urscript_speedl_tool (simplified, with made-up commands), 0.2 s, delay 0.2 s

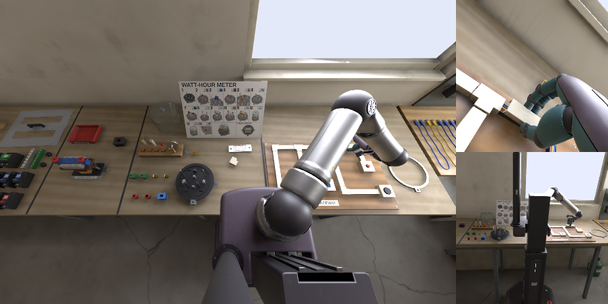R 618 755 421, 0 98 18, -3 -18 98, 18, tips 15 29 124, 24 63 125, 7 62 126, -10 43 56, -22 42 51. Base. Head 0 63. Camera 1658, 0 89 45, 100 0 0

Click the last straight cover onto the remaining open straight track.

speedl(in_tool([0.011, -0.002, 0.026, 0.00, 0.00, 0.00]), a=5)
rq_move(245)
set_thumb([0.000, 0.000, 0.000])
set_index([0.000, 0.000, 0.000])
set_middle([0.000, 0.000, 0.000])
set_ring([0.000, 0.000, 0.000])
set_little([0.000, 0.000, 0.000])
set_base([0.000, 0.000, 0.00])
set_head([0.00, 0.00])
